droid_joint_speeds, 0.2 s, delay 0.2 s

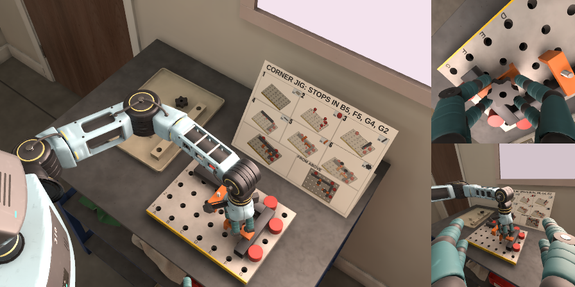R joints 21 36 7 126 -77 72 -117, 439 -130 321, 31 94 -15, 95 -32 -2, 112, tips 19 -66 131, 19 66 131, -19 66 131, -19 -66 131. L joints 89 30 -90 83 -90 90 149, 530 124 96, 0 0 -100, -10 99 0, 33, tips 19 24 132, 19 -25 131, -19 -24 131, -19 24 131. Torso joints 682. Base. Camera 382 -401 1192, 10 58 -81, 99 -16 0

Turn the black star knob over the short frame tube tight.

[0.00, 0.00, 0.00, 0.00, 0.00, 0.00, 0.00, 0.00, 0.000, 0.000, 0.000, 0.000, 0.000, 0.000, 0.000, 0.000, 0.000, 0.000, 0.000, 0.000, 0.00, 0.00, 0.00, 0.00, 0.00, 0.01, -0.26, 0.90, 0.000, 0.012, -0.001, 0.000, 0.010, 0.000, 0.000, -0.010, 0.000, 0.000, 0.010, 0.001, 0.000, 0.000, 0.000, 0.00]
